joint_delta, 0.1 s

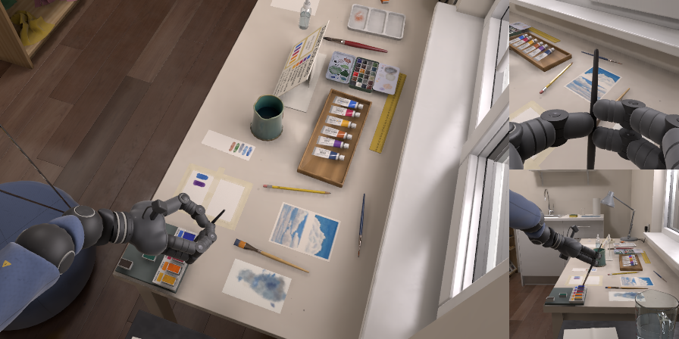R joints 110 61 -124 132 -20 -43 -154, 781 -209 900, 82 29 -50, 33 -95 -1, 0, tips 0 -12 158, 15 8 161, -15 9 161. Torso joints 539. Base. Camera 864 -619 1823, 0 52 -85, 100 6 4

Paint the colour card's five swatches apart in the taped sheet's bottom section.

R493508507501502506488500t500519481i500488493m500491498 T499 B500500500
